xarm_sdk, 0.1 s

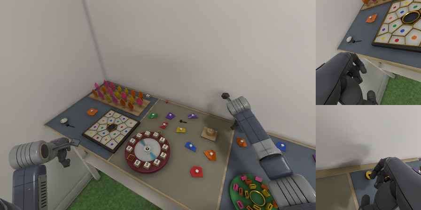R 658 -344 819, 8 2 -100, 44 -90 2, 23, tips 16 21 106, 17 73 107, 6 43 74, -10 40 66, -21 39 59. L 385 413 839, 0 0 -100, -86 -50 0, 25, tips 16 -19 106, 16 -75 107, 6 -44 74, -10 -40 66, -21 -39 60. Base. Camera 116 -14 1413, 74 12 -66, 14 -99 -2
right.set_servo_cartesian([657.9, -344.3, 818.5, 179.0, -4.5, 26.4])
right.set_gripper_position(199)
right.move_thumb(16.3, 20.6, 106.3)
right.move_index(16.6, 72.9, 107.5)
right.move_middle(5.6, 43.3, 74.5)
right.move_ring(-9.6, 40.3, 65.8)
right.move_little(-20.9, 39.5, 59.4)
left.set_servo_cartesian([384.5, 412.7, 839.3, 179.9, 0.0, -59.8])
left.set_gripper_position(223)
left.move_thumb(16.1, -19.1, 106.2)
left.move_index(16.4, -74.8, 107.4)
left.move_middle(6.1, -43.7, 74.2)
left.move_ring(-9.8, -40.4, 66.3)
left.move_little(-21.2, -39.3, 59.6)
base.move(0.0, 0.0, 0.0)

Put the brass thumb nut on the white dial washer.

right.set_servo_cartesian([667.3, -383.2, 812.4, 178.5, -6.9, 13.4])
right.set_gripper_position(201)
right.move_thumb(16.9, 20.8, 106.6)
right.move_index(16.6, 73.5, 107.6)
right.move_middle(5.6, 43.3, 74.6)
right.move_ring(-9.7, 39.6, 65.8)
right.move_little(-20.7, 39.5, 59.5)
left.set_servo_cartesian([384.5, 412.9, 839.2, 179.9, -0.1, -59.8])
left.set_gripper_position(226)
left.move_thumb(15.9, -18.3, 106.6)
left.move_index(15.8, -74.7, 107.5)
left.move_middle(6.1, -44.0, 74.8)
left.move_ring(-9.8, -40.5, 66.8)
left.move_little(-21.4, -39.3, 60.0)
